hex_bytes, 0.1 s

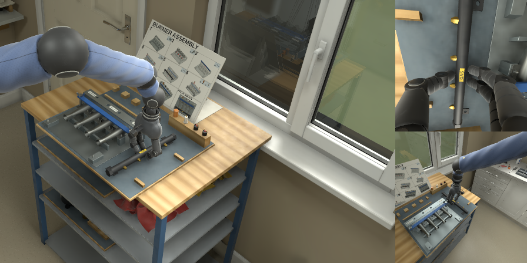R -59 1192 1351, -8 99 8, -72 -11 68, 27, tips 0 -25 175, 15 24 177, -15 24 177. Base. Camera 2131, 7 62 78, 99 -12 0

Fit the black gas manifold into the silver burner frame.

800800800800800800CCE80081A7FD8007E17FD8007E17FD800800800
